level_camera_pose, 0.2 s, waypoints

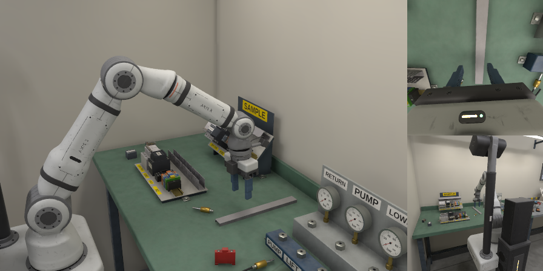R 114 632 1118, 5 100 2, 55 -1 -84, 56. Base. Camera 1595, 0 37 93, 100 1 0
R529658529505600502555499416056 B500500500

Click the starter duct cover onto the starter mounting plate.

R534662528501600500547500412056
